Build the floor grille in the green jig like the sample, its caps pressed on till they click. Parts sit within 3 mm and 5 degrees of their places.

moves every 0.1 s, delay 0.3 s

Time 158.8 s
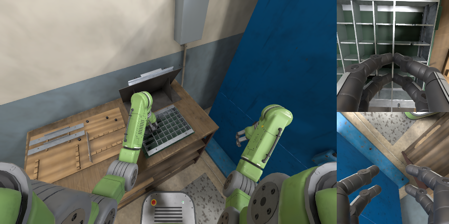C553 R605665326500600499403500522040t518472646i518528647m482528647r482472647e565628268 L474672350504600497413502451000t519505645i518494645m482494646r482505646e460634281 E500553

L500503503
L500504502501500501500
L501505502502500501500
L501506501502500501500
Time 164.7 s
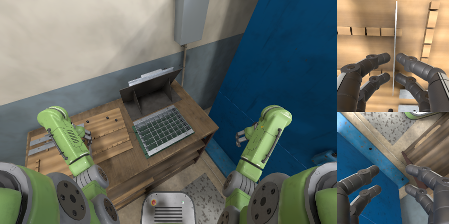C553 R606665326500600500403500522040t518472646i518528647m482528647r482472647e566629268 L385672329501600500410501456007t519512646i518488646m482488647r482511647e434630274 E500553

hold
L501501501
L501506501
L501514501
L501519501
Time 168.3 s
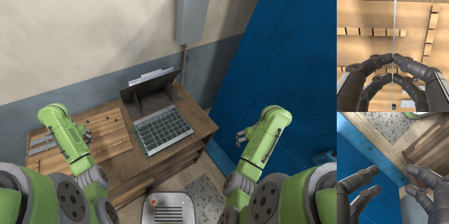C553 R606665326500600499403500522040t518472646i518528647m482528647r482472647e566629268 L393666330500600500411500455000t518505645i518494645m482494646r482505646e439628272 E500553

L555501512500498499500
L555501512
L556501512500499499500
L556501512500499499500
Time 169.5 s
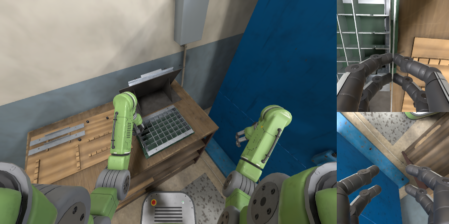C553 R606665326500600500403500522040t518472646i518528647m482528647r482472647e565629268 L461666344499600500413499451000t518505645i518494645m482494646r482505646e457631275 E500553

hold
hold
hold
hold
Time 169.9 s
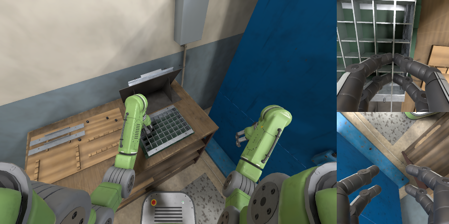C553 R605665326500600500403500522040t518472646i518528647m482528647r482472647e565629268 L467670345500600500413500450000t518505645i518494645m482494646r482505646e458634275 E500553

hold
L501502502
hold
L501502502
hold
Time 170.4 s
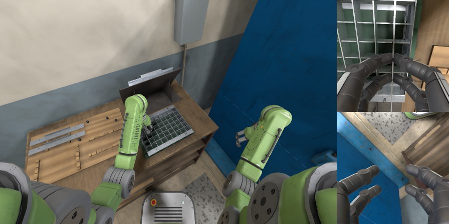C553 R605665326500600500403500522040t518472646i518528647m482528647r482472647e565629268 L467670345500600500413500450000t518505645i518494645m482494646r482505646e457635275 E500553

hold
hold
L501502501499500499500
L501504500498500497500
L501506500498500496500
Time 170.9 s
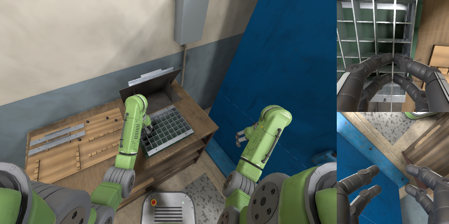C553 R605665326500600500403500522040t518472646i518528647m482528647r482472647e565629268 L467671346500600500413500450000t518505645i518494645m482494646r482505646e458635276 E500553

L501507501498500498500
L501506502e498499497
L501506502e498499496
L500505503e498500497
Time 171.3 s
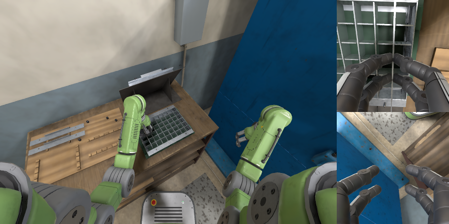C553 R606665326500600500403500522040t518472646i518528647m482528647r482472647e565629268 L467673345504600497413502450000t518505645i518494645m482494646r482505646e457635276 E500553

L499504503e498499498
L500503503e498499498
L500503502501500500500e498501496
L501504502502500501500e498504494
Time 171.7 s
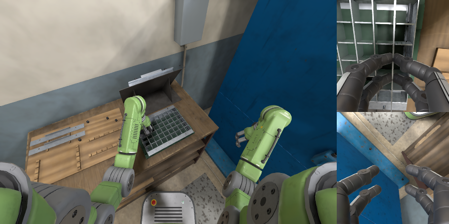C553 R605666326500600499403500522040t518472646i518528647m482528647r482472647e565630268 L467675346504600497413502450000t518505645i518494645m482494646r482505646e457635276 E500553

L501505501502500501500e499505493
L501506500502500501500e499504491
L502507500502500501500
L502507500
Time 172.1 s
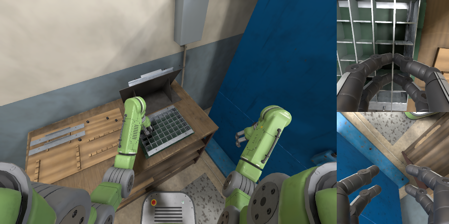C553 R605666326500600500403500522040t518472646i518528647m482528647r482472647e565629268 L467676346503600499413502450000t518505645i518494645m482494646r482505646e457636275 E500553

L502507500
L501506501
L501506501
L501506501
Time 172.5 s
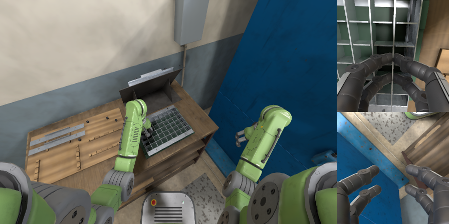C553 R606666326500600500403500522040t518472646i518528647m482528647r482472647e565629268 L467679345502600501413502450000t518505645i518494645m482494646r482505646e457637273 E500553

L501506501
L501506501
L501505501
L501503501
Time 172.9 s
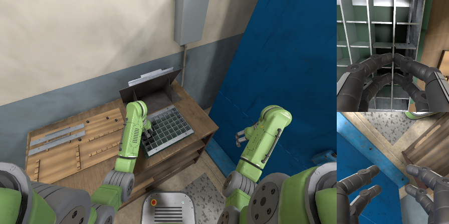C553 R605666326500600500403500522040t518472646i518528647m482528647r482472647e565629268 L467681346502600501413502450000t518505645i518494645m482494646r482505646e457638273 E500553

L501502501
hold
L501501501500500501500
hold
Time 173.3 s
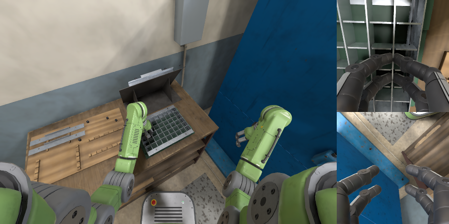C553 R606666326500600500403500522040t518472646i518528647m482528647r482472647e565629268 L467682346502600501413503450000t518505645i518494645m482494646r482505646e457638272 E500553

hold
Lt500483491i500526485m500527485r500473484
Lt500497499i500505498m500505498r500495498
Lt500501500i500499500m500499500r500501500
Lt500501500i500499500m500499500r500501500
Lt500501499i500499499m500499499r500501499
Lt500501499i500499499m500499499r500501499
Lt500501499
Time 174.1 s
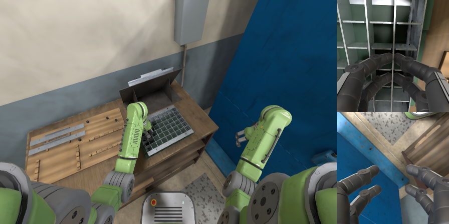C553 R605666326500600500403500522040t518472646i518528647m482528647r482472647e565629268 L467682346502600501413502450000t518508646i518492646m482492646r482508646e457638272 E500553

Li500499500r500501500
hold
Lt500499500
hold
Lm500499500
Lr500501500
L501498501
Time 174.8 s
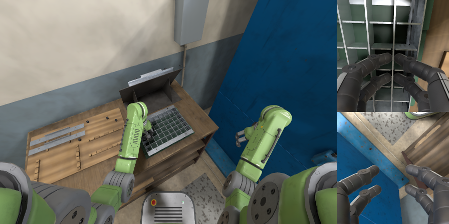C553 R605666326500600500403500522040t518472646i518528647m482528647r482472647e565629268 L467682346502600501413502450002t518508645i518491645m482491646r482509646e457638272 E500553

L501491501
L501484501
L501478501t500501500r500501500
L502478502t500502502i500498501m500499501r500502501
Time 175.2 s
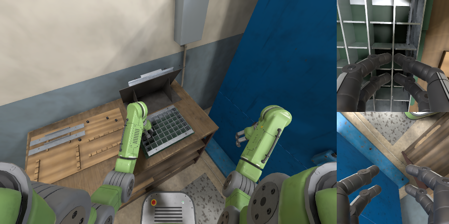C553 R606666326500600500403500522040t518472646i518528647m482528647r482472647e565629268 L467679345502600501413502450002t518508645i518491645m482490646r482510646e457638273 E500553

L502483502t500503502
Re497501496 L501490501m500498501e498490498
L501496501t500502500m500499500r500501500
Li500499500
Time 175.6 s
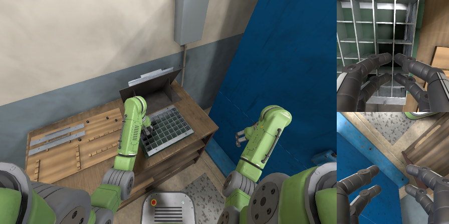C553 R605666326500600500403500522040t518472646i518528647m482528647r482472647e565629268 L467671346502600501413502450005t518510646i518489646m482489646r482511647e457634274 E500553

hold
hold
B499501497
B497506486
B494514468
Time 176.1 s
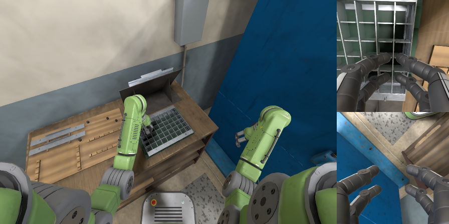C553 R606666326500600500403500522040t518472646i518528647m482528647r482472647e565631268 L467670346502600501413502450008t518512646i518488646m482488646r482512647e457633274 E500553

B490521452
L498501500 B488525442
B488526440
B489524444
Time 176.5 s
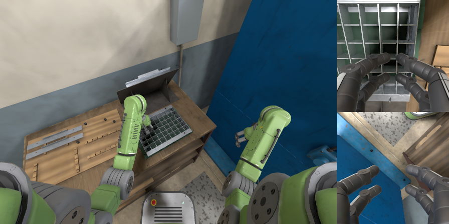C553 R605667325500600499403500522040t518472646i518528647m482528647r482472647e563630265 L466670345501600501413502450008t518512646i518488646m482488646r482512647e455633274 E500553

B491519455
B495512471
hold
hold
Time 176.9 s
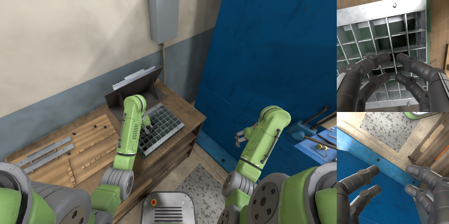C553 R606666326500600500403500522040t518472646i518528647m482528647r482472647e566631268 L467670346502600501413502450008t518512646i518488646m482488646r482512647e458633276 E500553

hold
hold
hold
hold
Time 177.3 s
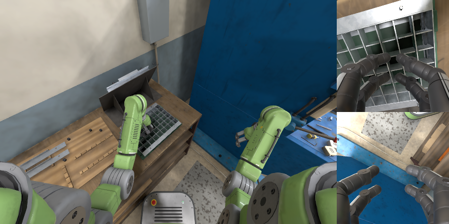C553 R606667326500600499403500522040t518472646i518528647m482528647r482472647e566631268 L467670346502600501413502450008t518512646i518488646m482488646r482512647e457633274 E500553

hold
hold
hold
hold
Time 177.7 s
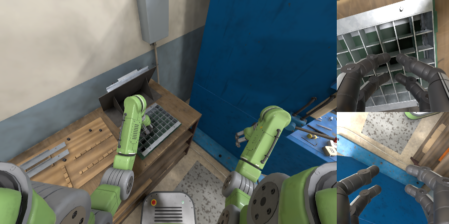C553 R606666326500600500403500522040t518472646i518528647m482528647r482472647e566631268 L467670346502600501413502450008t518512646i518488646m482488646r482512647e457633275 E500553

L489501498i500499500m500499500
L475501495500501500500
L462501493499506501500
L455501491499511502500
